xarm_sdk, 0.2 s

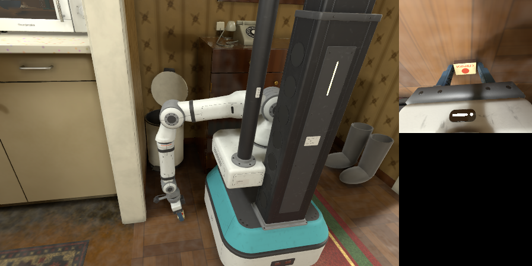R 131 362 15, 1 -25 -97, 100 5 0, 58. Camera -738 451 1010, 85 -17 -50, -17 -98 4
arm.set_servo_cartesian([131.4, 362.2, 15.4, -179.9, 14.4, 93.1])
arm.set_gripper_position(449)

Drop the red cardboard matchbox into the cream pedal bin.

arm.set_servo_cartesian([131.4, 362.2, 15.2, -179.9, 14.4, 93.1])
arm.set_gripper_position(348)
